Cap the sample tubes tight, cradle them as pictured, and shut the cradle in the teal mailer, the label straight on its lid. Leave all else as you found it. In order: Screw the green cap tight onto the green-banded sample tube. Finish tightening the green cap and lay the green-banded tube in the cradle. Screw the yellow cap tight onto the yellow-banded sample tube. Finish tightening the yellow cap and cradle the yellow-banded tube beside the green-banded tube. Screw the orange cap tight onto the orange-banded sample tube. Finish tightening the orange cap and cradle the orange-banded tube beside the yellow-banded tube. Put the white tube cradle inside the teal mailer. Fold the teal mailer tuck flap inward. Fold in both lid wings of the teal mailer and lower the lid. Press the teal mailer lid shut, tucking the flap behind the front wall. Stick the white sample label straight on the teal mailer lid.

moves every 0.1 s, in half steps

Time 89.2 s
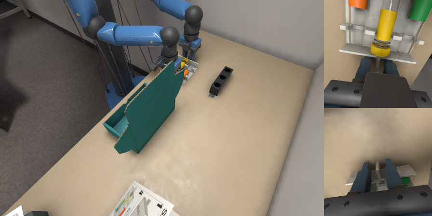C556 R504647392500600500420500560032e428591417 L530647428500600500419500559030e488590495

hold
hold
hold
hold
hold
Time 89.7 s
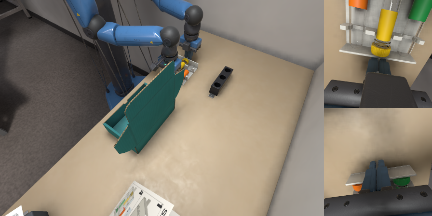C556 R504647392500600500420500560005e428591417 L530647428500600500419500559005e488590495

R499496502 L498496499
R499482502 L498480499
R500464500 L500462500
R500448500 L500446500
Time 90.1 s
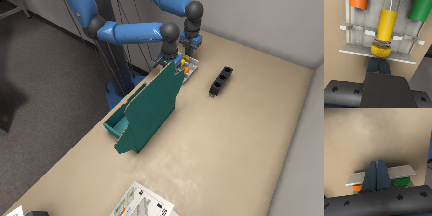C556 R504642392500600500420500560005e428591417 L530641428500600500419500559005e488590495

R500438500 L500438500
R500436500 L500436500
R500438500 L500438500
R500450500 L500450500
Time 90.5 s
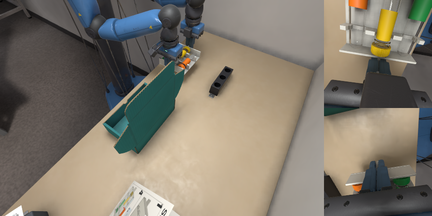C556 R504628392500600500420500560005e430591416 L530628428500600500419500559005e489590494

R500464500 L500464500
R500482500 L500480500
hold
hold
hold
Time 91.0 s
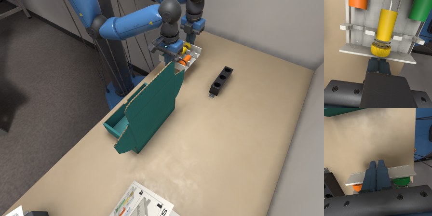C556 R504625392500600500420500560005e432590415 L530624428500600500419500559005e490590492

B499496500
B498490500
L496498498 B497482499
B496475499
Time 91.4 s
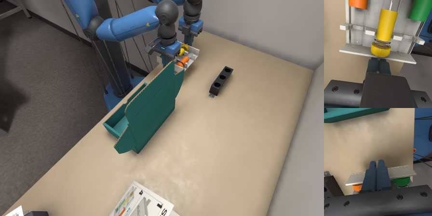C556 R500625389500600500420500560005e428590413 L526625424500600500420500559005e487590489

B494468499
B493463498
B492458498
B492454498
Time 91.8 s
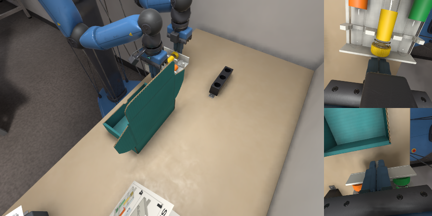C556 R487625376500600500420500560005e416590401 L513625411500600500420500560005e475590477

B491451498
B491449498
B490448498
B490447498
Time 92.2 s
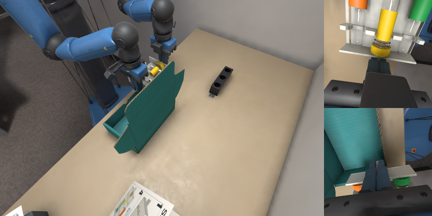C556 R469625359500600500420500561005e399590385 L496625394500600500420500560005e458590461

R499498502 B491448498
B491450498
B491453498
B492457498
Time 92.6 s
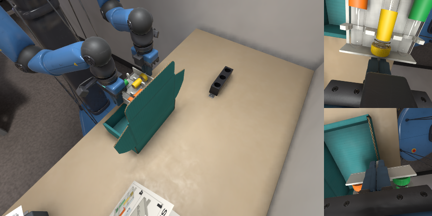C556 R452625343500600500421500561005e382590370 L479624378500600500421500561005e442590445

B493461498
B494467499
B495473499
B497480499
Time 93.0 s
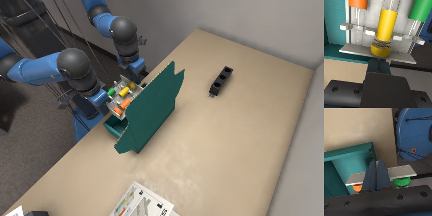C556 R441625333500600500421500562005e371590359 L468624368500600500421500561005e431590435

B498487499
B499494500
hold
hold
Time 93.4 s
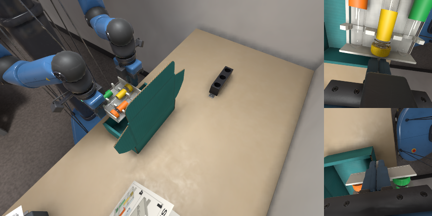C556 R440625332500600500421500562005e368590356 L467625366500600500421500561005e428590432

hold
hold
hold
R513500493 L511498492
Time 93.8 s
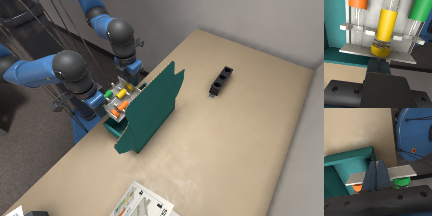C556 R440625331500600500421500562005e368590357 L467625366500600500421500561005e428590432

R530500486 L527498487500498500500
R546498476500498500500 L544498480
R558498471 L554498474
R558500471498498499500 L555498472500498500500
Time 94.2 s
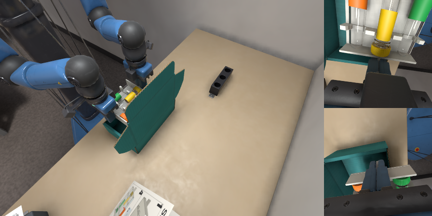C556 R451625326500600501420499560005e377588353 L477625361500600500420500560005e433588426

R550500474 L549498476
R537498481498498499500 L534496482498498499500
R524496488 L522496489
R509498496
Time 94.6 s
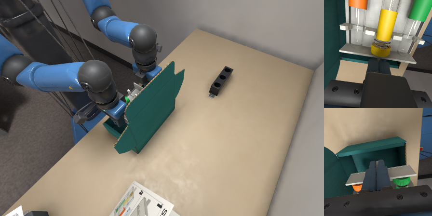C556 R458625323500600500420500559005e385585350 L484625358500600500419500559005e438585421

R503498499
L500498500
hold
R503500499 L501500498
R512506495 L512506495
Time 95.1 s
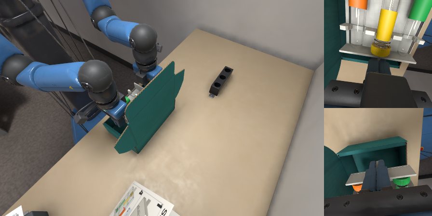C556 R459625322500600500420500559005e386585350 L485625358500600500419500559005e439585421

R521516490 L522514489
R518536491 L518536491
R508556497 L508556497
R500562500 L500562500
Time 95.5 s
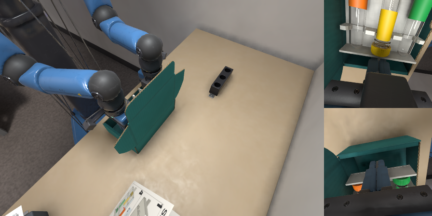C556 R462631321500600500420500559005e388584349 L488631356500600500419500559005e440584419

R497558501 L497556501
R497546501 L497544501
R499534502 L499532502
R500524500 L500524500
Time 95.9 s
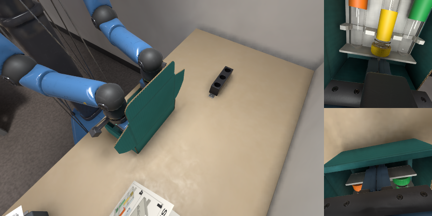C556 R462644321500600500420500560005e387585349 L488643356500600500419500559005e440585420

R500520500 L500518500
R500510500 L500510500
hold
hold
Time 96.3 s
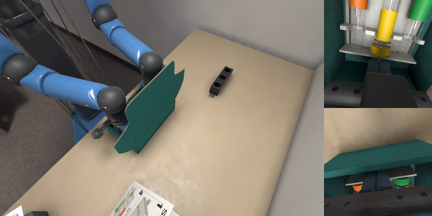C556 R462646321500600500420500560005e387584349 L488646356500600500419500559005e440585420

R500500500500500500517 L497500501500500500517
hold
R500500500
hold
hold
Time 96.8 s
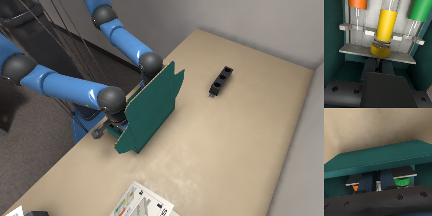C556 R462646321500600500420500560022e387584349 L488646356500600500419500559021e440585420

hold
R500494500 L500496500
R500474500 L500476500
R498448499 L500452500
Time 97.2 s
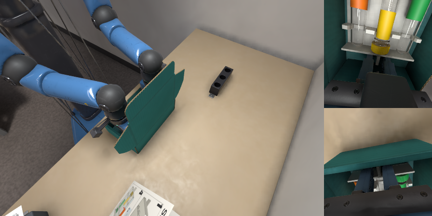C556 R462642321500600500420500560022e387585349 L488643356500600500419500559022e440585420

R493418496504500497500 L500426500500496500500
R483404494511500492500 L501410503498488504500
R454426476532500478500 L498422508491462509500
R428456456552498464500 L497446514485432517500
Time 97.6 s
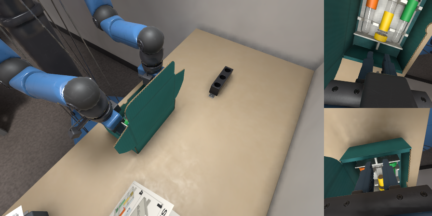C556 R455625317512598517420500559022e383586347 L488626358496600494409499541022e440585420

R443470437561498457500 L496464516484416523500
R473472425558500458500 L496474516484414526500
R495478435546500468500 L498478517487414529500
R506484454529500479500 L500480518490414533500
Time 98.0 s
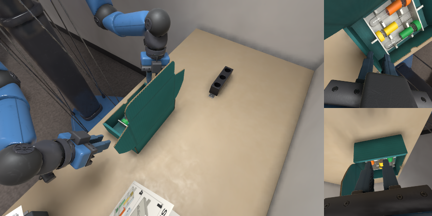C556 R450620302537577552419500559022e377585335 L487620361486596476405480477022e440587427

R507490479512500490500 L502478519491416536500
R503496495 L499476520493418539500
R499498502500500500500 L497474519496418543500
L500476513498420546500
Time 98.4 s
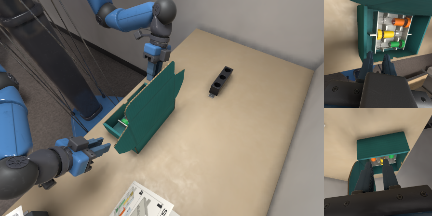C556 R450619301539574554419500559022e378583331 L487615365477589460447454429022e439588433

L505474503500424552500
L510474494503428555500
L514472489505430559500
L514472487508434563500
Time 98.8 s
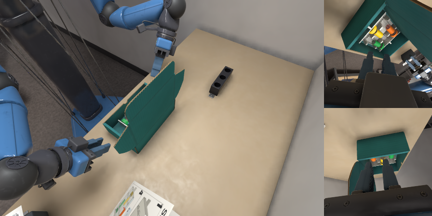C556 R450619301539574554419500559022e378583331 L489609364467577446514448416022e442587434

L514470487511438566500
L514468487514442568500
L514470487516446569500
L513474489518452566500
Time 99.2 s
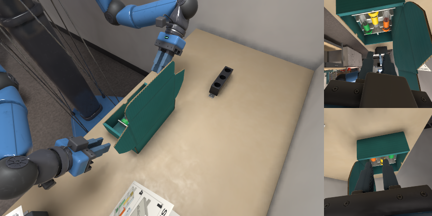C556 R450619301539574554419500559022e378583332 L492602361455563437569479430022e449585433

L510480489514464552500
R500500500 L505486494508476536500
L504492497504488518500
hold
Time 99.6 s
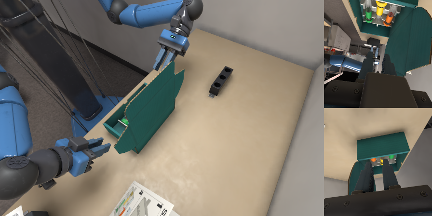C556 R451619301539574554419500559022e378583331 L494600360451556433581500441022e452584432

hold
hold
R500496500 L498496499
R500484500e499486502 L498484499e500486500
R500468500e499468502 L499468502e500468500
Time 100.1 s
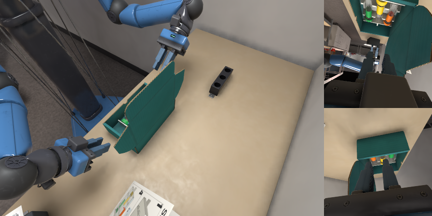C556 R451617301539574554419500559022e378582331 L494598359451556433581500441022e452583432

R499456502e500458500 L499456502e500458500
R499448502e500458500 L499448502e503458499
R500452500e500460500 L500452500e503460499
R500460500e500462500 L500460500e500460500
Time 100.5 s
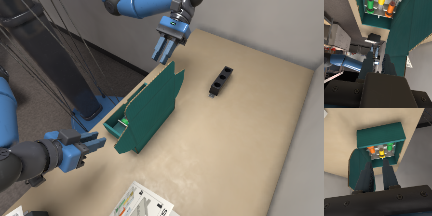C556 R450607301539574554419500559022e378573331 L494587360451556433581500441022e452574432

R500462500e499462502 L500462500e500460500
R500462500e499460502 L500462500e500460500
R500460500e500460500 L500460500e500460500
R500462500e500460500 L500462500e500460500
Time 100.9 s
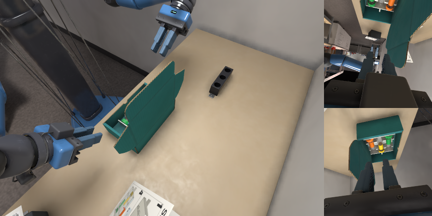C556 R451598301539574554419500559022e378564331 L494579360451556433581500441022e452565432

R500472500e499460502 L500472500e497462501
R500488500e499478502 L499486502e497478501
hold
L500500500
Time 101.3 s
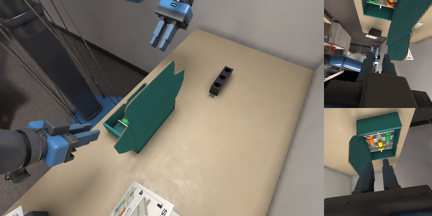C556 R451595301539574554419500559022e378559331 L494575360451556433581500441022e452560432

hold
hold
R511494488500502500503 L516496490500500500503
R526492475 L533494479
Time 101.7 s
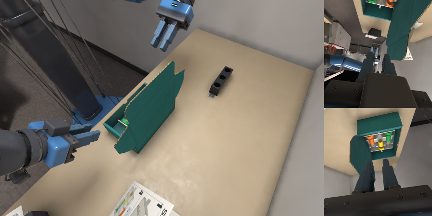C556 R452594300540574554419500559022e379558330 L495575359451556433581500441022e453559431

R542492463 L551494468500502500500
R554496456 L560498459
R550508472 L541508456
R540522496500502500495 L510520458499500497495
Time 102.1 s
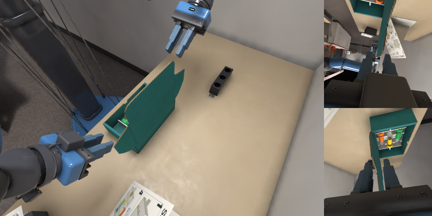C556 R462594292539574554419499559025e387551322 L506575350450556434580501440025e464552425

R528530515 L486526461499500497500
R518532525498502499493 L475524467500500500493
R512528524 L475522474
R510522519498500499482 L481518479500500500482
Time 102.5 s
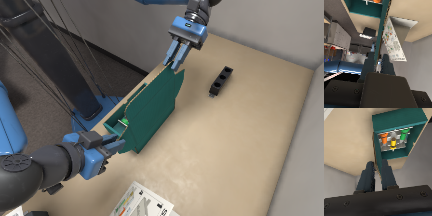C556 R467601296540574554420500560018e390551323 L502580343450556434580500440018e462552422

R509514509 L491510486
hold
hold
L496504495499500497500
